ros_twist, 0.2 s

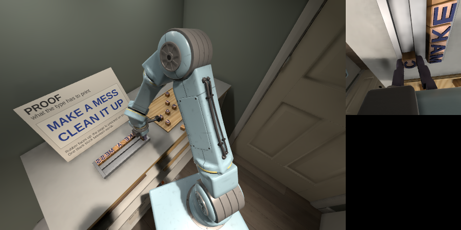R 417 181 43, -1 0 -100, 86 50 0, 25. Head -18 49. Camera 14 160 645, 63 -21 -75, -31 -95 0

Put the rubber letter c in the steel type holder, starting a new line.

twist: {linear: {x: 0.003, y: -0.004, z: -0.020}, angular: {x: 0.00, y: 0.02, z: -0.01}}
gripper: {position: 0.000}
head: {pan: 0.00, tilt: 0.00}
